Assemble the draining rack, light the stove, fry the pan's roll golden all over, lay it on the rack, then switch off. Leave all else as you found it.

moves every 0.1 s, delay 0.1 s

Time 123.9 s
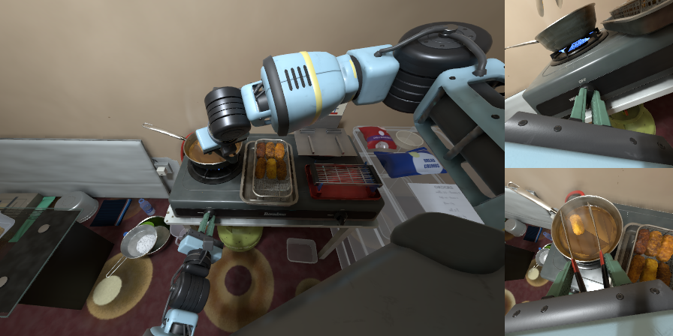C549 R477589349476582552589498545055e565527323 L466638319502521598584553487011e452624189 E476549

L501503499499497488500
L501503499499498494500
L501503499499499498510
L502503499499499500504
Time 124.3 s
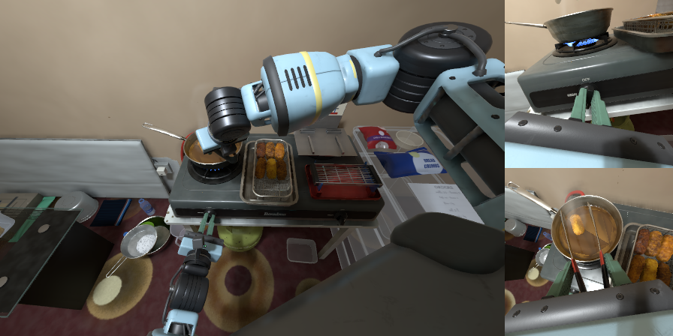C549 R477589349476582552589498545055e565527323 L466637319502520598592538490011e454624189 E476549

hold
hold
L501501499500500500511
L500500497
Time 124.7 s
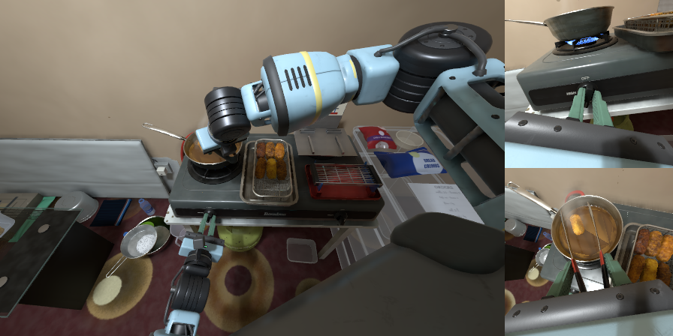C549 R477589349476582552589498545055e565527323 L466638319501521598592538491015e455624189 E476549

L500499494500500500510
L500498490
L500497485
L499496482
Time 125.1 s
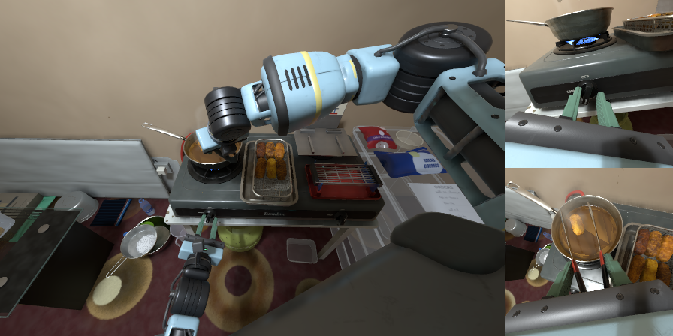C549 R477589349476582552589498545055e565527323 L466638315501521598592538491028e455624184 E476549

L499496482
L500497486
L500498491
hold
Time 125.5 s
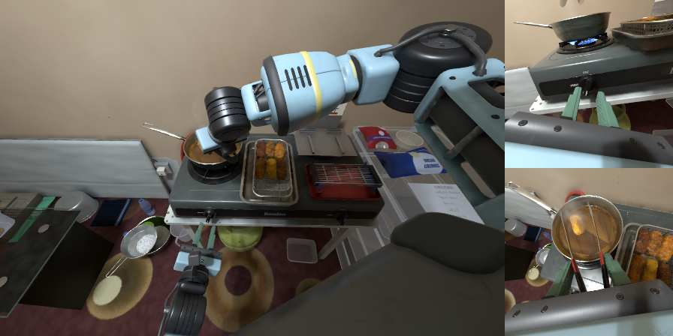C549 R477589349476582552589498545055e565527323 L466636308501521598592538491028e455623178 E476549

hold
hold
R499500501498499498500 L500500500
R497501503495498497503
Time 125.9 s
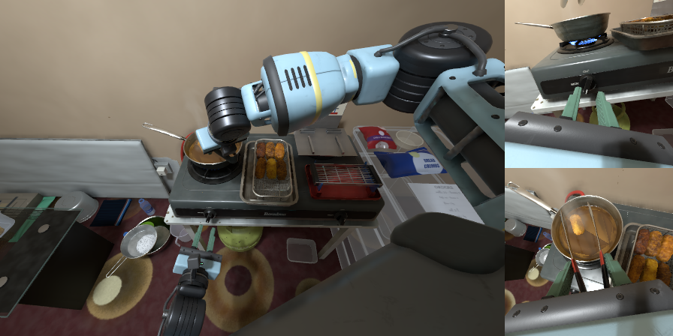C549 R477589349477582551589497545055e564527323 L466636308501521598592538491028e455623178 E476549

R495502506492498495500
R494503508490497493497e484497499
R492506509489496493500
R492509509489496494500
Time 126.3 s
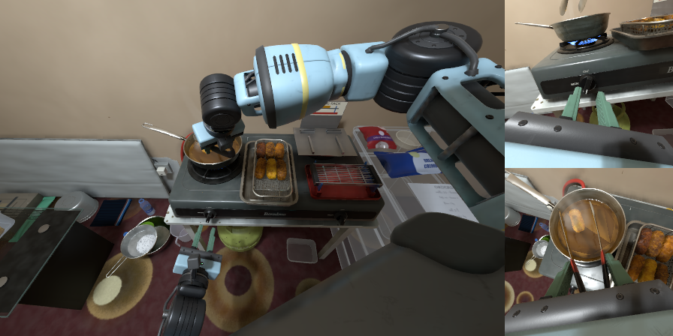C549 R475591352482590539587496549056e559527323 L466636308501521598592538491028e455623178 E476549

R494514507492498495500
R496516505496499497500
R498515503
R499513502
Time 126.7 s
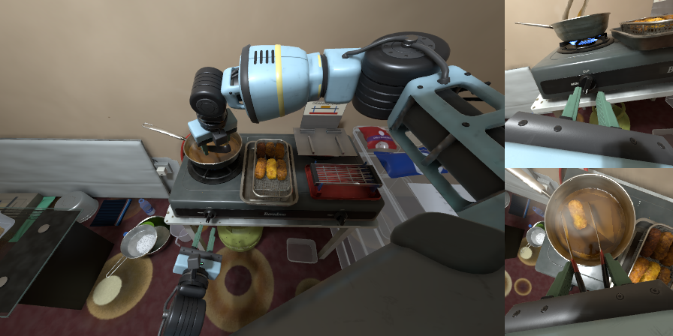C549 R472597354487595529585496552056e553532323 L466636308501521598592538491028e455623178 E476549

R499509502
R499506501
hold
hold
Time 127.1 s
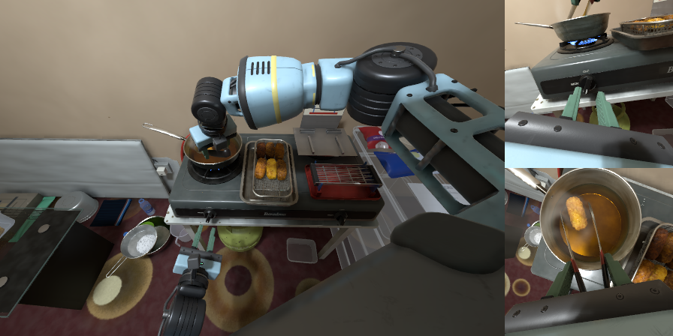C549 R472601355487595529585496552056e553534323 L466636308501521598592538491028e455623178 E476549

R500500500500500500497
hold
R500500500500500500497
hold
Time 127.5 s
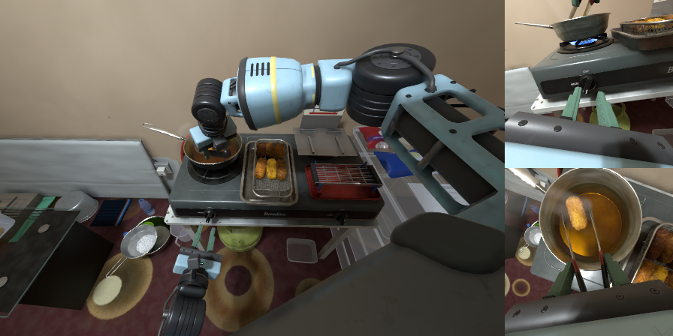C549 R472601355487595529585496552051e553534323 L466636308501521598592538491028e455623178 E476549

R500499500500500500497
hold
R500499500500500500497
hold
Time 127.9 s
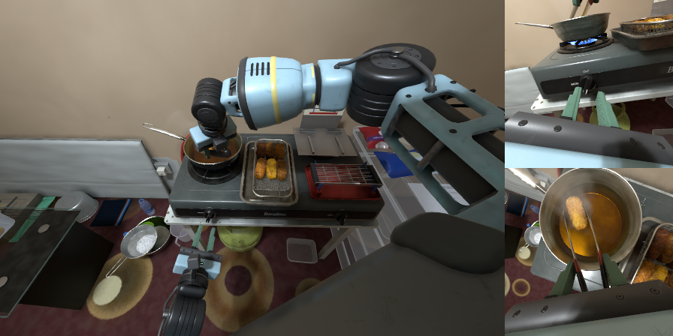C549 R472601355487595529585496552046e553534323 L466636308501521598592538491028e455623178 E476549

R500500500500500500497
hold
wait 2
R500498500500500500497
R501495499
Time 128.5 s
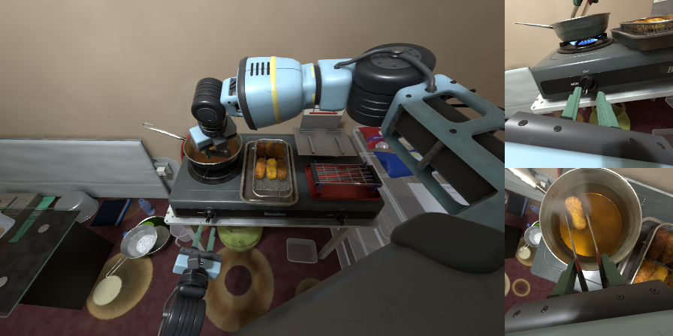C549 R472600355487595529585496552044e553533323 L466636308501521598592538491028e455623178 E476549

R503492499
R505490498
R507489498
R508490497
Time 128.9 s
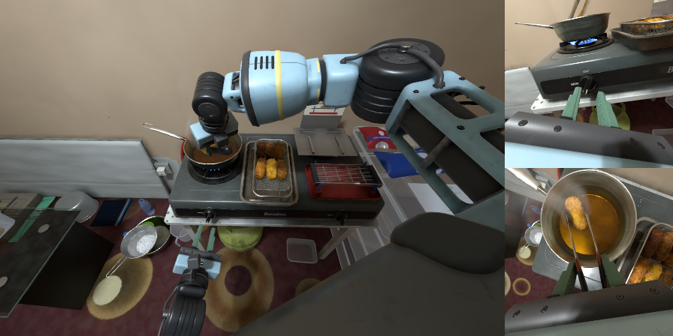C549 R474597354487595529585496552043e555531323 L466636308501521598592538491028e455623178 E476549

R507492497
R506495498e506495500
R503498499e503496500
Re500498500
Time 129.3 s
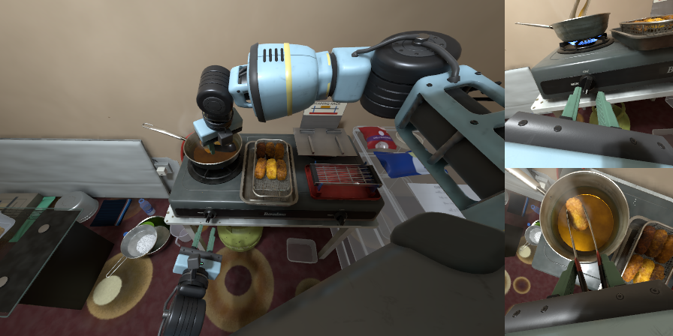C549 R476594353487595529585496552043e558529323 L466636308501521598592538491028e455623178 E476549

hold
hold
hold
R500499499499503504500
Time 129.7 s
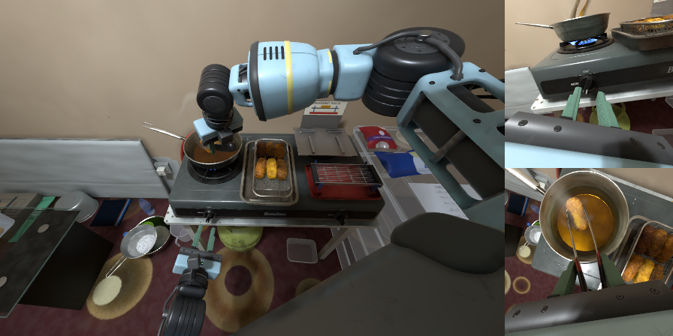C549 R476594353487595529585496552043e558529323 L466636308501521598592538491028e455623178 E476549

R499498499497506508500
R498498499494511513500
R497497498492516518500
R496496497490521524500e528511501
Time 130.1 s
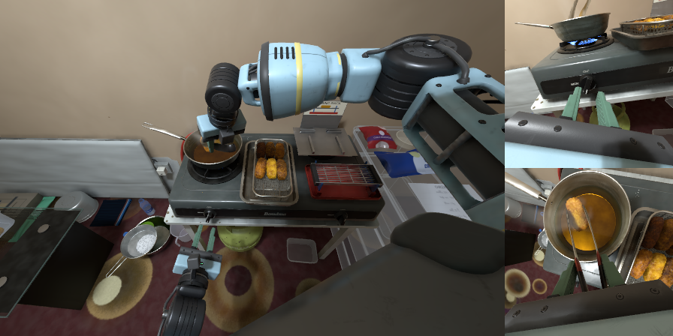C549 R475593352473593524591516537043e565532324 L466636308501521598592538491028e455623178 E476549

R495495497489523527500e533512499
R495495498488524529500 Le496499501
R495495499489524530500
R495497499489523530500
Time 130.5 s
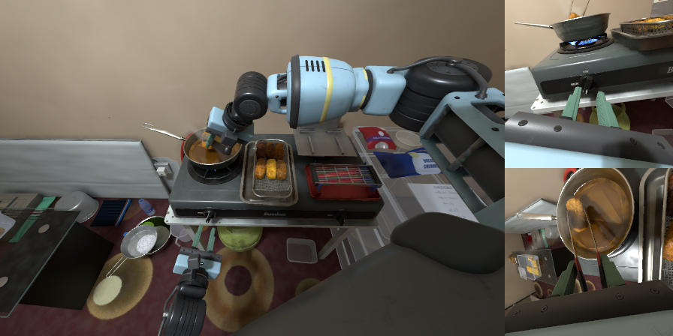C549 R473592352444579524582558498043e579540323 L466636308501521598592538491028e454623178 E476549

R494496499489522531500
R494497500489522531500
R494497501488523530500
R494496502487523530500
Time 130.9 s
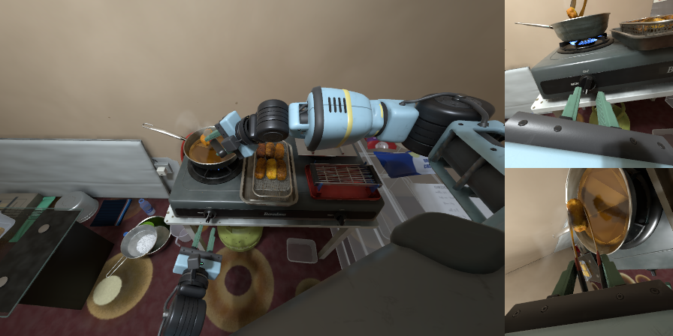C549 R471590352423553536541584464043e588555319 L466636308501521598592538491028e453623178 E476549

R494494503487523530500
R494493504487523529500
R495493506487523530500
R496493507487523531500
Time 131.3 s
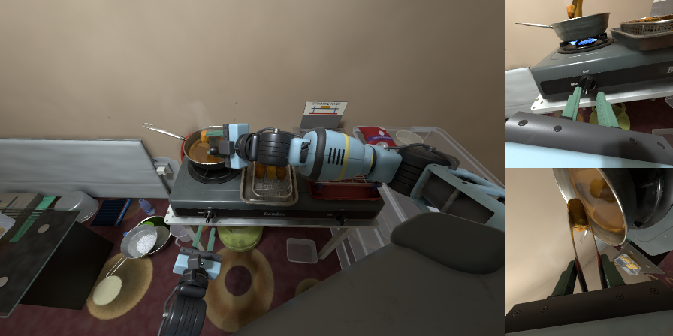C549 R468588354421527555487580442043e587582310 L466636308501521598592538491028e453623178 E476549

R498493506487522531500
R499494506488522531500e466557456
R501495506489522531500
R501497504489522532500
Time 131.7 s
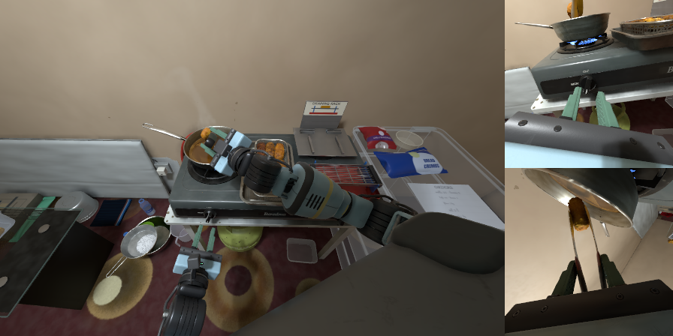C549 R468586356435506576436550442043e573606291 L466636308501521598592538491028e454623178 E476549

R502500503490521531500
R502503502492519528500e445524443
R501505501494517525500
R499505500496513518500
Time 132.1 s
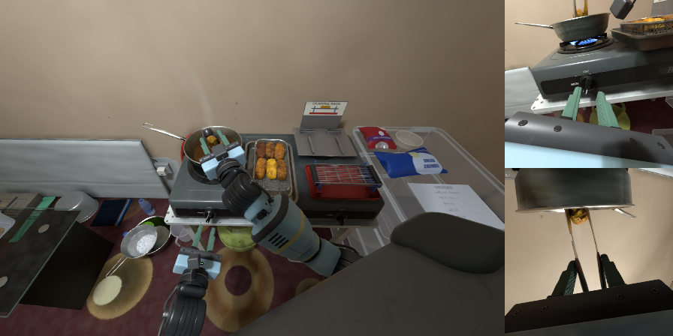C549 R470588358461494592408509461043e550618266 L466636308501521598592538491028e454623178 E476549

R498504499498508512500e476501480
R498503499499503506500
R498503499499501502500
hold
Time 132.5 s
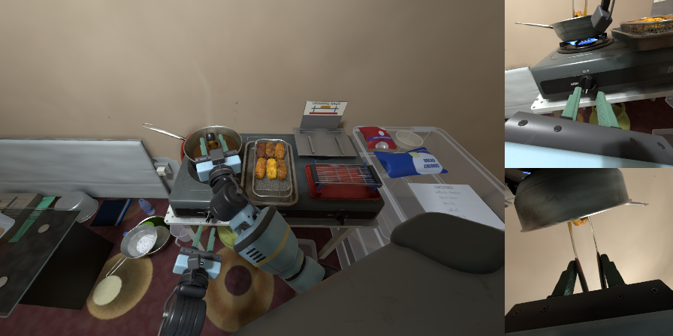C549 R470589357469493595405498469043e544619260 L466636308501521598592538491028e454623178 E476549

R499501499500500500504
R500500499
R500499498500499500507
R500499498
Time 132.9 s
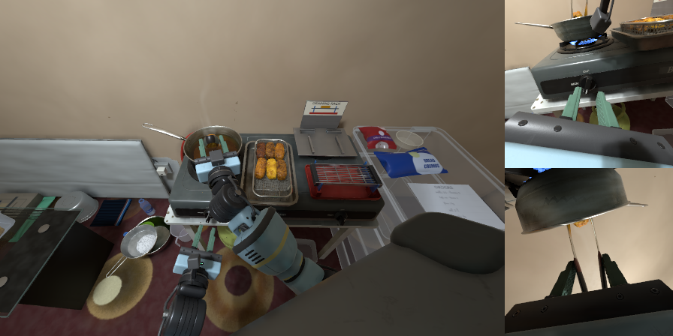C549 R470590357469493595405498468055e544619260 L466636308501521598592538491028e454623178 E476549

hold
R500500499
hold
hold
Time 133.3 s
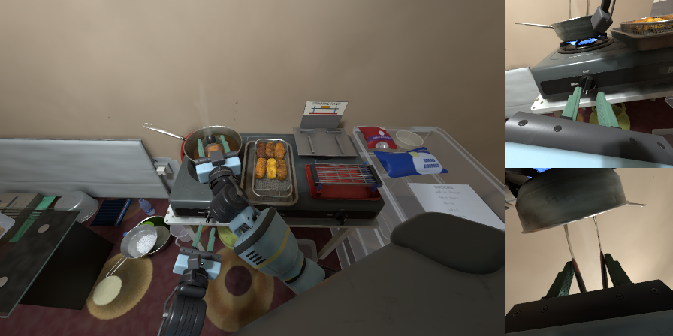C549 R470590356468493595405498468055e545619260 L466636308501521598592538491028e454623178 E476549

hold
hold
R500497500
R500494500
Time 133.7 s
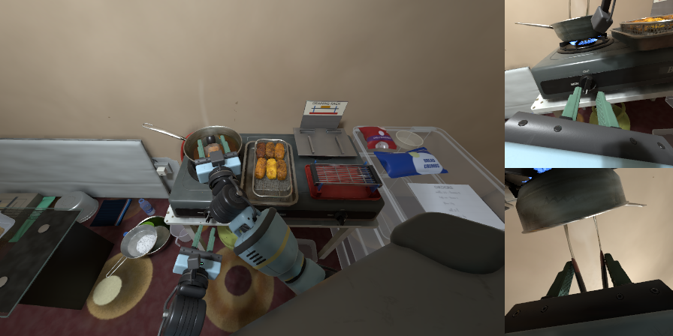C549 R470589356468493595405498468055e544619260 L466636308501521598592538491028e454623178 E476549

R500490500
R500487500501499498500
R500486498503495493500
R500488497506491487500
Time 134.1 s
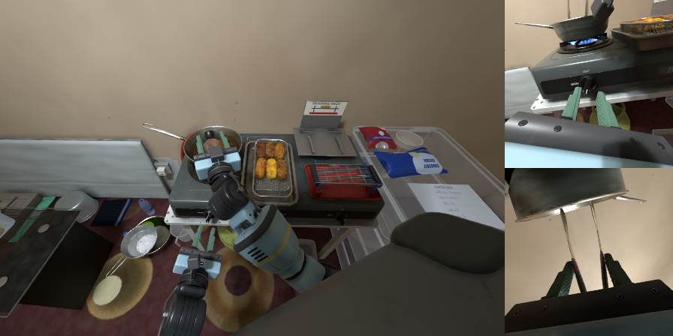C549 R470584356465493593406503465055e546618263 L466636308501521598592538491028e454623178 E476549

R500492496509487480500
R499497495511484475500e553488545
R499501494512482472500
R499503493512481469500
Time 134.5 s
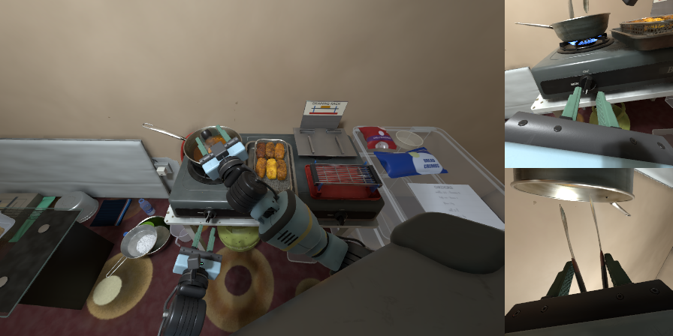C549 R469582354442496582424541449055e567613281 L466636308501521598592538491028e454623178 E476549

R499504493512481467500
R500505494513481467500
R501506494512482467500
R501506495512483466500
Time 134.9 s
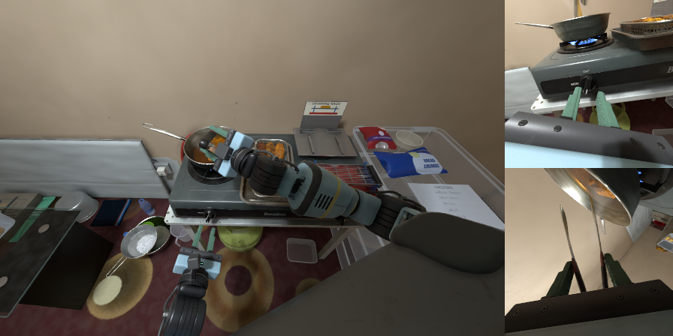C549 R469584351424516564470578445055e585592303 L466636308501521598592538491028e454623178 E476549

R501505496511484465500
R501505496511484465500
R502505495511484465500
R502505496511485465500e488449521
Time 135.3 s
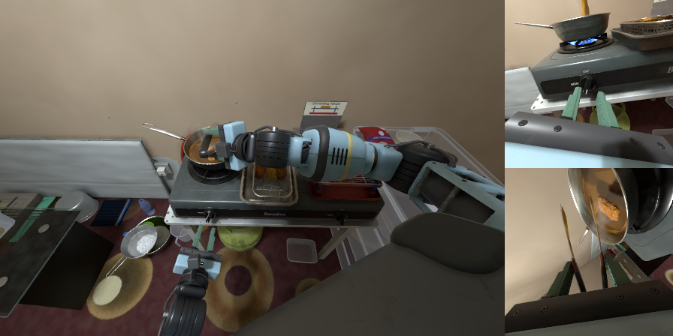C549 R470586349427546551527587460055e586568317 L466636308501521598592538491028e454623178 E476549

R502505496511485465500
R502504495511486465500
R502504495511486465500
R502504496511487465500
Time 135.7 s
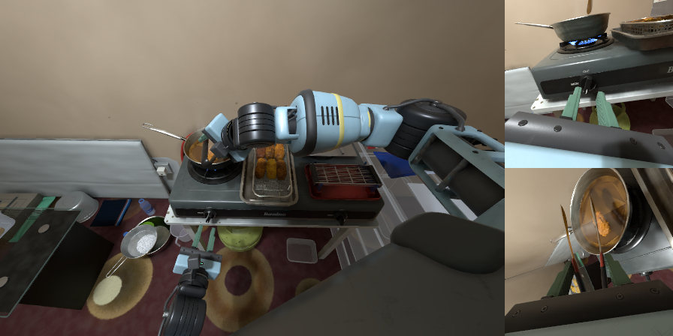C549 R471589347448571547575565484055e576550323 L466636308501521598592538491028e454623178 E476549

R502504497511487464500
R503503497511488465500
R503502497511490469500
R502502498509491473500e465480497
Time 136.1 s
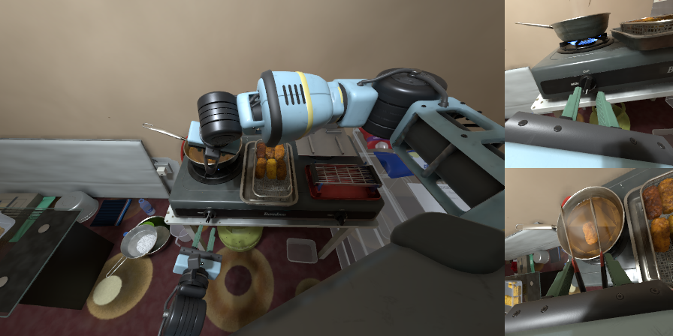C549 R472590346480582553598519507055e559540324 L466636308501521598592538491028e454623178 E476549

R501501499506494481500
R501500499504497488500
R501501499502498494500
hold
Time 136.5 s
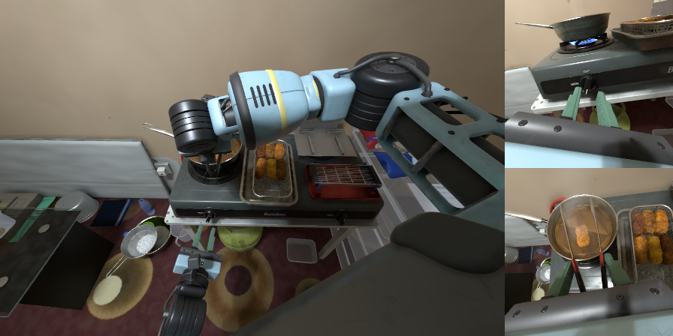C549 R472591345493581558599498514055e551536323 L466637308501521598592538491028e454623178 E476549

hold
hold
hold
hold
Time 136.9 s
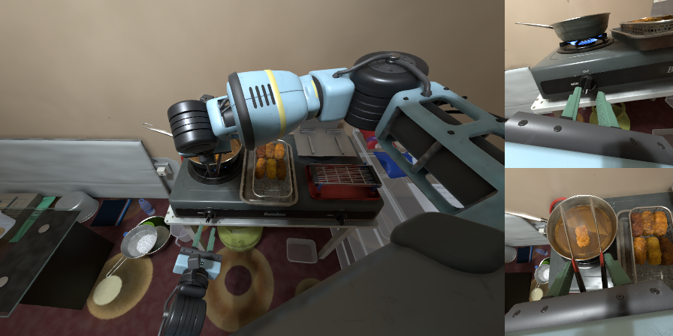C549 R472591345493581558599498515055e552536323 L466637308501521598592538491028e454623178 E476549

hold
hold
hold
hold
